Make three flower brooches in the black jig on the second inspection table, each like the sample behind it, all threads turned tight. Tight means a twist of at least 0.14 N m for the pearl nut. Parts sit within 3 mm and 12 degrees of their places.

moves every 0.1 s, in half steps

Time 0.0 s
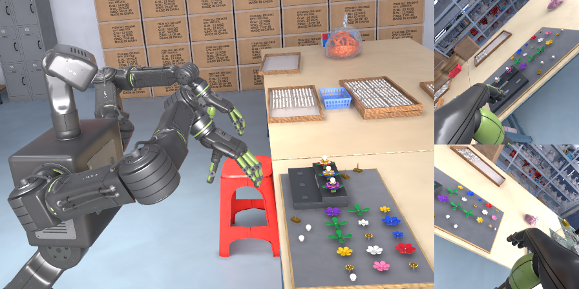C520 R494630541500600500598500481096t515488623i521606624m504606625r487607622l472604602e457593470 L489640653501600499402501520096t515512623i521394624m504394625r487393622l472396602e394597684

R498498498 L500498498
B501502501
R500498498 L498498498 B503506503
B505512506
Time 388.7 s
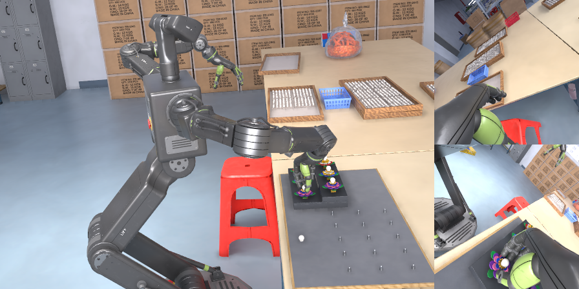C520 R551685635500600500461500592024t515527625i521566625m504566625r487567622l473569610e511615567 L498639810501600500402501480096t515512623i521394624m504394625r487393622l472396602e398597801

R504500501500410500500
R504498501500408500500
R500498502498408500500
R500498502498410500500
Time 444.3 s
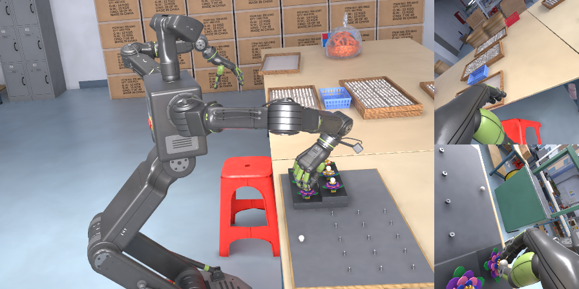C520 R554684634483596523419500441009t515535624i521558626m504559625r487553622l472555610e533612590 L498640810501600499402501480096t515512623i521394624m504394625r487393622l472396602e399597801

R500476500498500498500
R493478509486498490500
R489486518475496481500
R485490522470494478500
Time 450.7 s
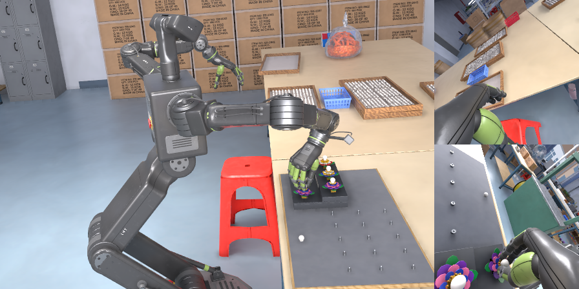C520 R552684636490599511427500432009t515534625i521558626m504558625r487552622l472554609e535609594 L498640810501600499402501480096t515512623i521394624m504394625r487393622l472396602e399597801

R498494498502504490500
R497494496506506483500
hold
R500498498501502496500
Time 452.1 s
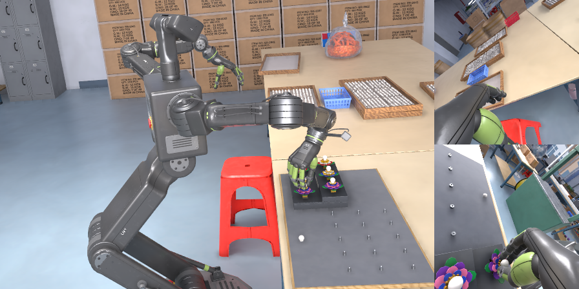C520 R552683636495600509426502433009t515534625i521558626m504558626r487552622l472554609e534608593 L498640810501600499402501480096t515512623i521394624m504394625r487393622l472396602e399597801

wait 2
R500498498
hold
R500500498
R500502498
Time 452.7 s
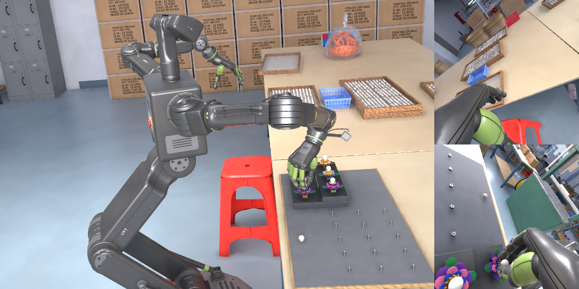C520 R552684636496600509426503433009t515534625i521558626m504558626r487552622l472554609e534608593 L498640810501600499402501480096t515512623i521394624m504394625r487393622l472396602e399597801

R500504498
R500504498
R500504498
R500504498
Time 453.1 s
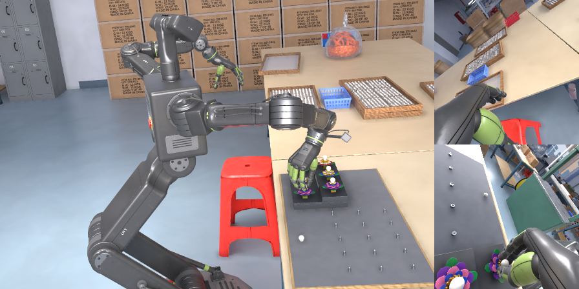C520 R552685636496600509426503433009t515534625i521558626m504558625r487552622l472554609e534609593 L498640810501600499402501480096t515512623i521394624m504394625r487393622l472396602e399597801

R500504498
R500504498
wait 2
R500502498
R500498498
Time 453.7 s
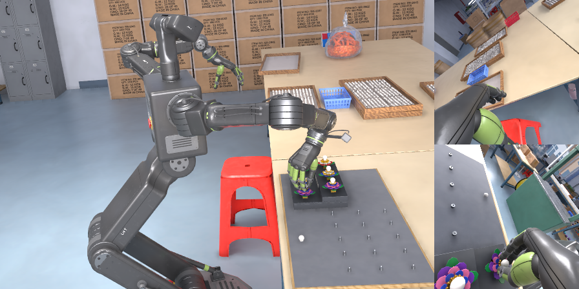C520 R552685636496600509426503433009t515534625i521558625m504558625r487552622l472554609e534609593 L498640810501600499402501480096t515512623i521394624m504394625r487393622l472396602e399597801

R500498498500496502500
R500500498500492500500
R500500500500492500500
R500500500500492500500
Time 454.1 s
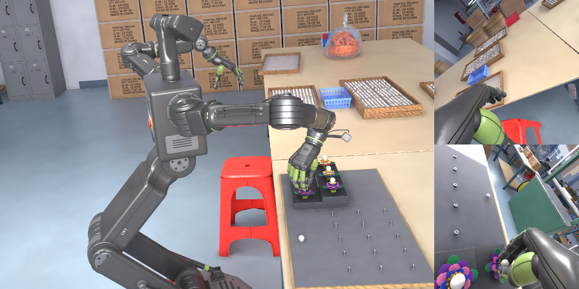C520 R552685636495600508429502430009t515534625i521558626m504558625r487552622l472554609e534609594 L498640810501600499402501480096t515512623i521394624m504394625r487393622l472396602e399597801

R502502498500490500500
R500502498500492500500
R498502498500498500500
R500502498500504500500
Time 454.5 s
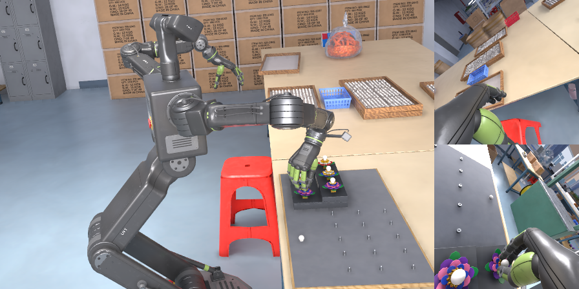C520 R552685636494600508432502426009t515534625i521558626m504558625r487552622l472554609e535609594 L498640810501600499402501480096t515512623i521394624m504394625r487393622l472396602e399597801

R500502498
hold
hold
R498502498502504500500
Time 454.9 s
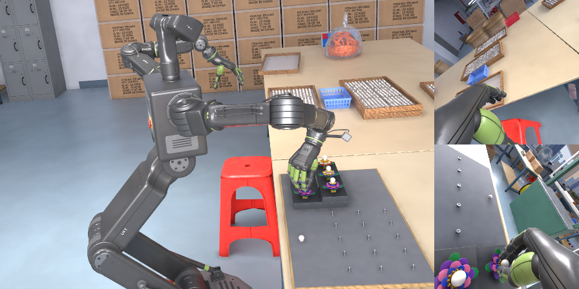C520 R552685636495600508431502428009t515534625i521558626m504558625r487552622l472554609e535609594 L498640810501600499402501480096t515512623i521394624m504394625r487393622l472396602e399597801

R498500498500506500500
R498500500499506494500
R498500500498504488500
R496500501496502488500
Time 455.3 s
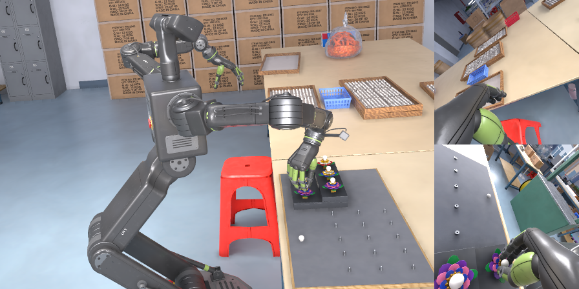C520 R552685636500600507429505430009t515534625i521558626m504558625r487552622l472554609e534609593 L498640810501600499402501480096t515512623i521394624m504394625r487393622l472396602e399597801

R496500501497502490500
hold
R500502498500500498500
R500504498
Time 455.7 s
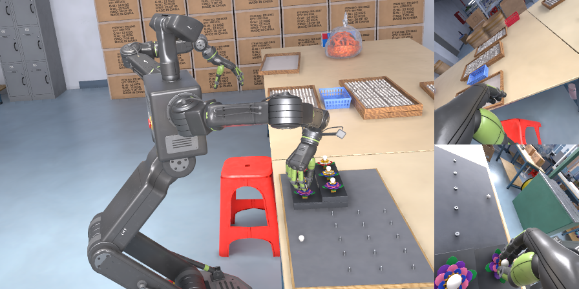C520 R552685636504600506429507430009t515534625i521558626m504558625r487552622l472554609e534608593 L498640810501600499402501480096t515512623i521394624m504394625r487393622l472396602e399597801

R500506500
hold
R498508498
hold
